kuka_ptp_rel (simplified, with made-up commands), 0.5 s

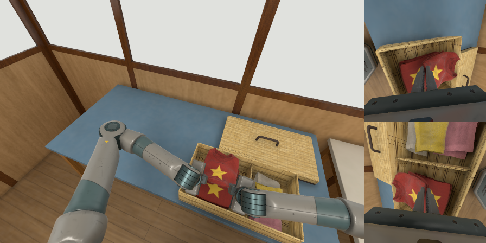R joints 89 33 -101 134 -130 80 15, 541 -75 897, 49 16 -86, -87 2 -50, 7. L joints 83 32 -94 134 49 -87 15, 538 64 897, 49 -15 -86, 87 6 49, 7. Torso joints 667. Base. Camera 169 25 1658, 64 26 -72, 38 -92 1

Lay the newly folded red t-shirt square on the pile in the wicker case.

R: PTP_REL {A1 -1.76, A2 -0.14, A3 -1.64, A4 0.54, A5 0.44, A6 -1.06, A7 0.69}
R: GRIP(6.8)
L: PTP_REL {A1 -2.31, A2 -0.32, A3 -0.84, A4 0.30, A5 0.82, A6 0.25, A7 0.96}
L: GRIP(6.2)
SET_torso({t1 2.6})
